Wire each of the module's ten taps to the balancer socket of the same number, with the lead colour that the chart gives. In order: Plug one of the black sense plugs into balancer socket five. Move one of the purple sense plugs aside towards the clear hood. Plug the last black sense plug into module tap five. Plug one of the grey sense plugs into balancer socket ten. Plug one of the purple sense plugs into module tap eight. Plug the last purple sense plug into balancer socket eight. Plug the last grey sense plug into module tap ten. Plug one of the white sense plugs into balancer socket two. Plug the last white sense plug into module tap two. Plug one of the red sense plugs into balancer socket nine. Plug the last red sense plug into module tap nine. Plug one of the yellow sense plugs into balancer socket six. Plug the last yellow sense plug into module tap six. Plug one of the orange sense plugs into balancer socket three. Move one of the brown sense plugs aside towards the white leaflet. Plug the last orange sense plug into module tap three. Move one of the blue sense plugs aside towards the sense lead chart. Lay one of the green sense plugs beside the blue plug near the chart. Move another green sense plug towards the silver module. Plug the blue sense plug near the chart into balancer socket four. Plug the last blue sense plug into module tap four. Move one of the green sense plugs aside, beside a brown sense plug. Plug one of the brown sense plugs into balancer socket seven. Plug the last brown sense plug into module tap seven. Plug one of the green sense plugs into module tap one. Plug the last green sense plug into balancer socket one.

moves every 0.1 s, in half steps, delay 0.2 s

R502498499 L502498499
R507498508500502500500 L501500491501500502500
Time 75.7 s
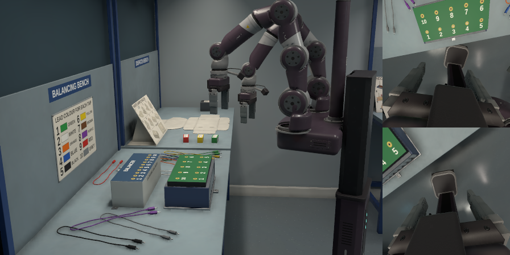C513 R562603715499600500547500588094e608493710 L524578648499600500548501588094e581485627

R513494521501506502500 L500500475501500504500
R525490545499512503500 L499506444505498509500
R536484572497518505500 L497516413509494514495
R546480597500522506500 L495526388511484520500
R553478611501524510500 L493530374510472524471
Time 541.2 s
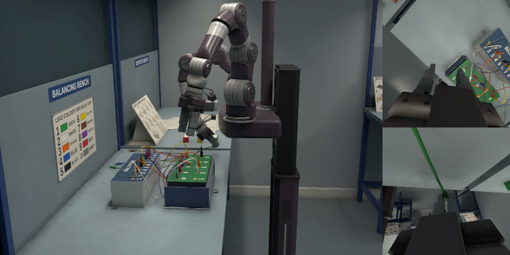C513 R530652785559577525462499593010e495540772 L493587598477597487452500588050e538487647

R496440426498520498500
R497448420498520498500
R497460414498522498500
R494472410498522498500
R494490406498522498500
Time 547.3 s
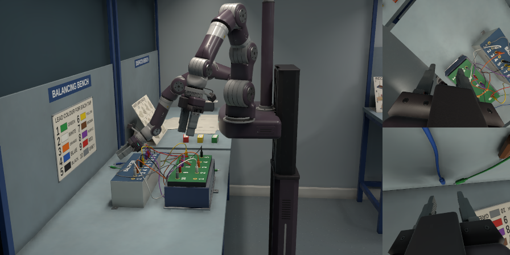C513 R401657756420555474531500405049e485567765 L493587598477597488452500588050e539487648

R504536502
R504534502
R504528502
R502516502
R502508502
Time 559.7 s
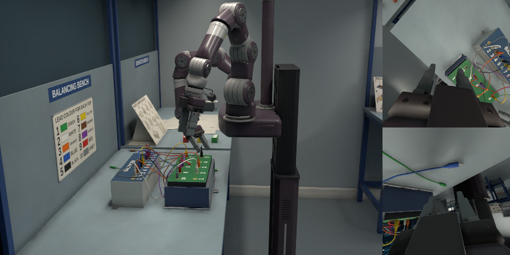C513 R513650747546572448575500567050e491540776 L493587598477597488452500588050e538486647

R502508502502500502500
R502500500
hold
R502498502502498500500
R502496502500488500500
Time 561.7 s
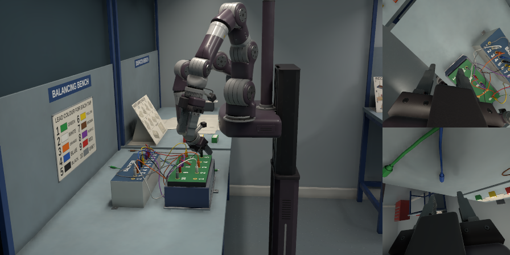C513 R515655753542571557420500560050e492545721 L493588598477597488452500588050e538486647

R502500502
hold
hold
hold
R500506500500500500476
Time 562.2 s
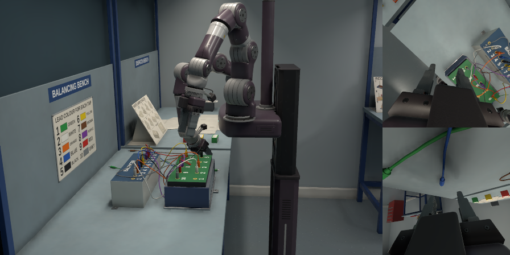C513 R515657753540571558418500557050e492547720 L493587598477597488452500588050e538487647

R500516500
R500530498
R502540496
R502538498
R502528500
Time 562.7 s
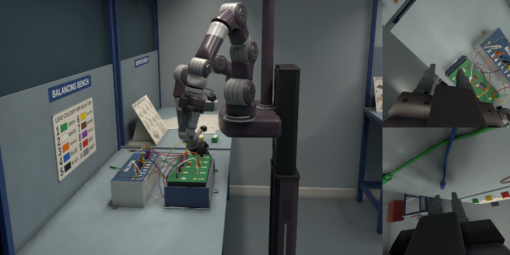C513 R515660753540571558418500557026e492551719 L493587598477597488452500588050e538487647

R500518502
R500510500
hold
R502504502498500502474
hold
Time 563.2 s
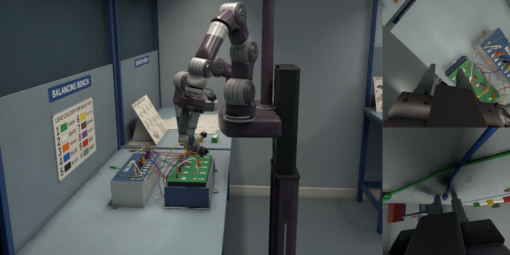C513 R515667752540570559418500557026e491557718 L493587598477597488452500588050e538487647

R500504502
hold
hold
hold
hold
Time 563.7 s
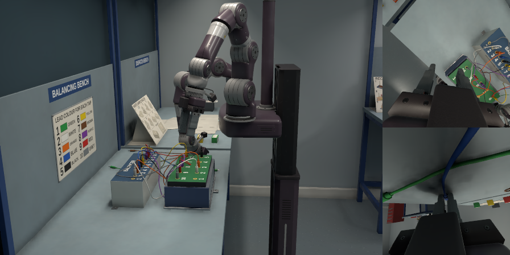C513 R515667752540571558418500557010e491557718 L493587598477597488452500588050e538487647

R498496502
R496482500498502500500
R489448491496512502500
R480418480491524509500
R469398469484540520500
R459392460475552531500
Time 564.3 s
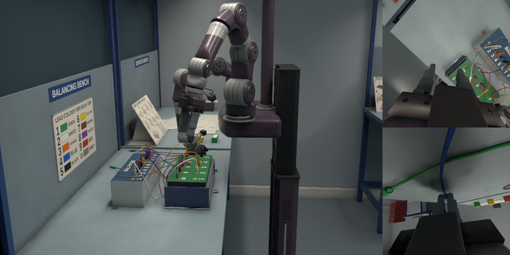C513 R513662751541572556420500559010e491552720 L492587598477597488452500588050e538487647

R453390455470558541500
R451390455469558548500
R451390453470554554500
R446392451468544560500
R442392450467518568500
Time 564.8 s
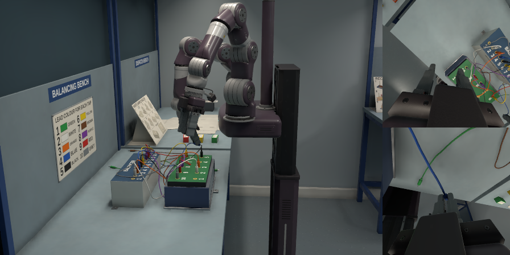C513 R502635741532592521452496588010e500515734 L492587598477597488452500588050e538487647

R434396451472494573500
R426416444476482573500
R416440433477476567500
R418470412482460556500
R434490392489444545500
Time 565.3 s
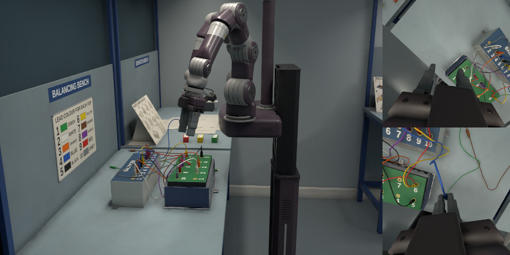C513 R486609727475597492464499593010e529491742 L493587598477597488452500588050e538487647

R482502385494426535500
R530502388493414527500
R574500402492412519500
R602502417489414511500
R613508429488420505500
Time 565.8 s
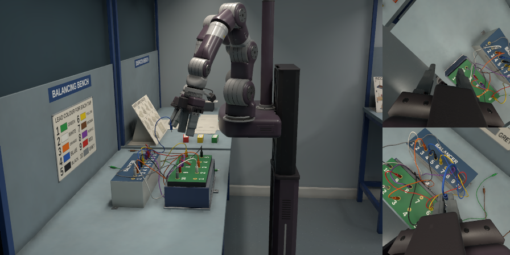C513 R476605701454580462424486563010e527495737 L492588598477597488452500588050e538487647

R610520438488426497500
R589554448489436489500
R568588460492446483500
R540598480494464481500
R519586494494480485500
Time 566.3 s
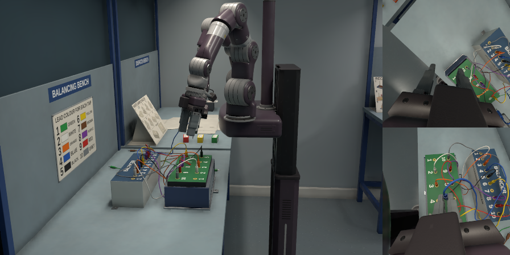C513 R501610683487574434401486504010e522500730 L493587598477597487452500588050e538487647

R506560503497490492500
R505534506
R504518504
R502510502
hold
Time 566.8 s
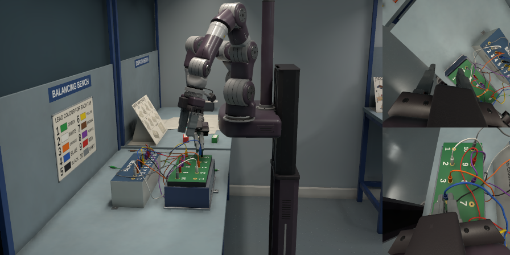C513 R506628680507572431401496486010e506518723 L492587598477597488452500588050e538487647

hold
hold
hold
R501504506498500498500
R499508510498500496500
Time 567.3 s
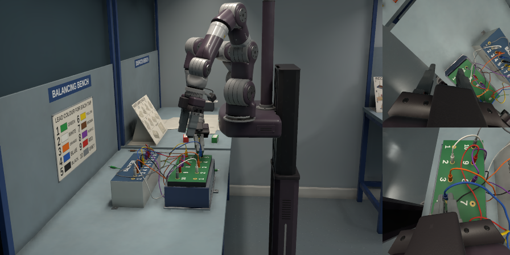C513 R506630680507572431401496486010e506519723 L493587598477597488452500588050e538487647

R497512510
R497512508500500498500
R500510504500500498500
R500506500
R502504498
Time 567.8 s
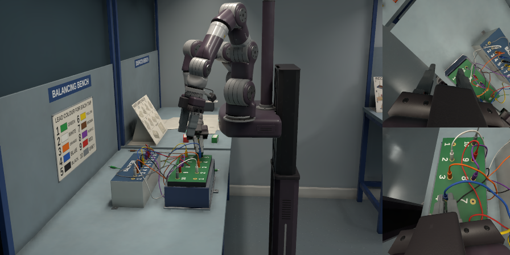C513 R506632681509571430401498486010e503522724 L493587598477597488452500588050e538487647

R502504498
R502506500
R502508502
R500508502
hold
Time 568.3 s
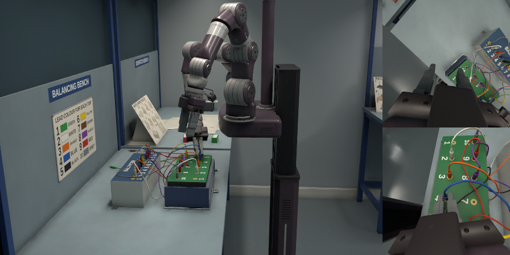C513 R506634681509571430401499486010e502524723 L493587598477597488452500588050e538487647

hold
R500502502
hold
R500506502
R500512502
R500516502
R500516502
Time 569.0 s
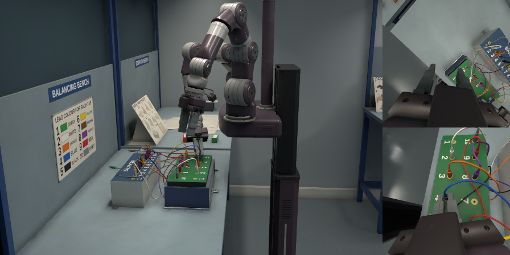C513 R506635681509571430401499486010e502525723 L493587598477597488452500588050e538487647

R500520502
R500522502
hold
R500518502
hold
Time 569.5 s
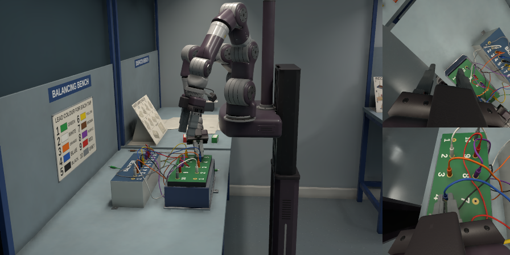C513 R506637681509570429401498486010e500528723 L493587598477597488452500588050e538487647

hold
R500508502
R502500504
R502498504
R502496504
hold
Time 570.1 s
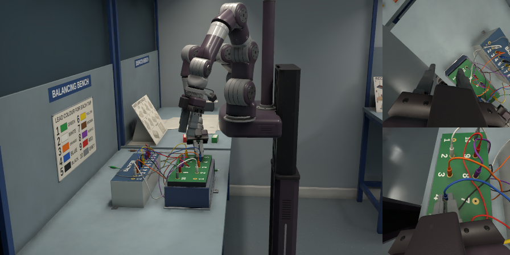C513 R506637681509570430401498486010e501527723 L493588598477597488452500588050e538487647

hold
hold
R502500504
R502504504500500500510
R502504504500500500509
hold
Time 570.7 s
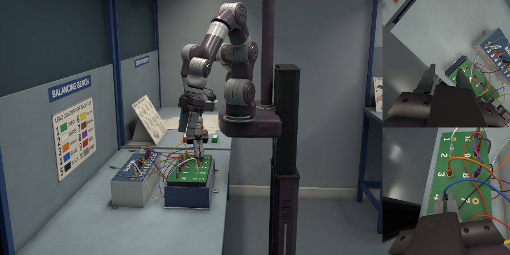C513 R506637681509571430401498486010e501527722 L493587598477597488452500588050e538487647

hold
hold
R501492508500502500500
R500478516500504500500
R498452536498512500500
R496426555498520500500
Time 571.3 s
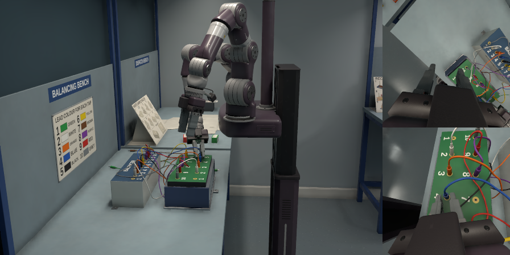C513 R506637681509571431401499486019e501527723 L493587598477597488452500588050e538487647

R491400563502526504500
R479388563505530508500
R443402552510536515500
R404430545515540523500
R372464542519544526500
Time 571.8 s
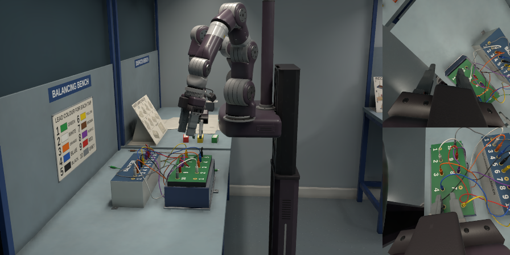C513 R503617694493572431400496505019e512506737 L493587598477597488452500588050e538487647

R358492543523548524500
R354508548522554518500
R361512555522556514500
R374512560523556506500
R392512560522550498509
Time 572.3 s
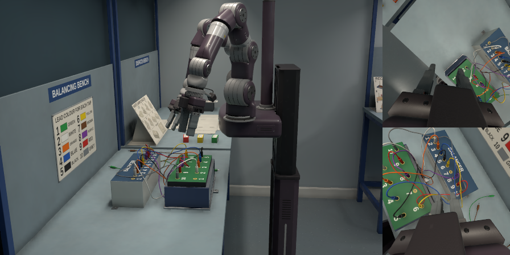C513 R468609707453577457415473545019e519499740 L493587598477597488452500588050e538487647

R432508542515530494500
R468506524511510493500
R485504514509498491500
R489504513509496491500
R489504513509496491500
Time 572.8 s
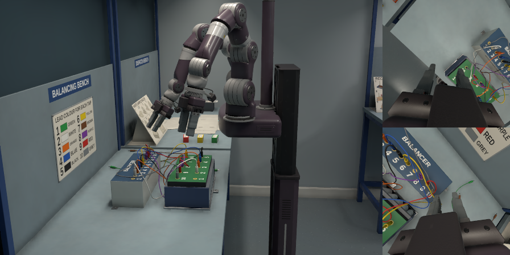C513 R449612717447583482428468561028e514504738 L493587598477597488452500588050e538487647

R491504513509496491500
R489502513509494491500
R485500514509494491500
R485500514507496489500
R488514519510492483509
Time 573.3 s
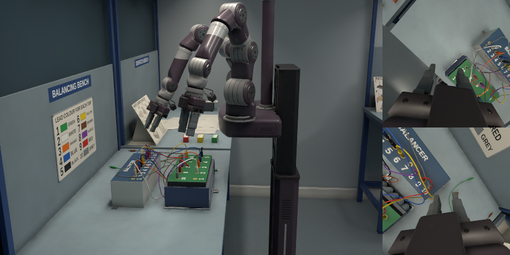C513 R446613720455589487422469555028e510505738 L493587598477597488452500588050e538487647

R487538530516480464500
R476554539525468455513
R454558543537448470500
R434558545543430491506
R422554543545418505500
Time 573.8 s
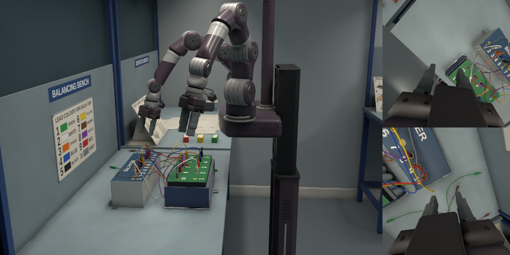C513 R440621726482598497408484535043e499512739 L493587598477597488452500588050e538487647

R416550539546416513500
R411548536546416515500
R407552534548418515500
R403558533548422515500
R401562531548426517500
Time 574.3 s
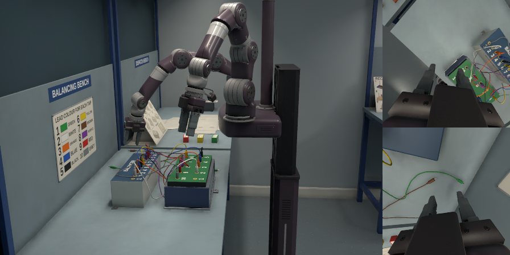C513 R419636736471594520411482458049e486532736 L493587598477597488452500588050e538487647

R408566528544436517500
R422566522536448516500e474600503
R449556514524468514500
R474542505511482509500
R490520501
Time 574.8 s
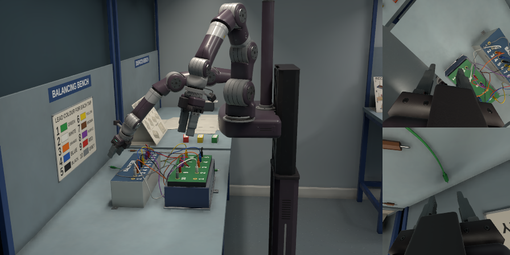C513 R397652744448580531447499415049e479559736 L492588598477597488452500588050e539487648

R498504498
hold
hold
R500498500500500502500
R500498500500500502474
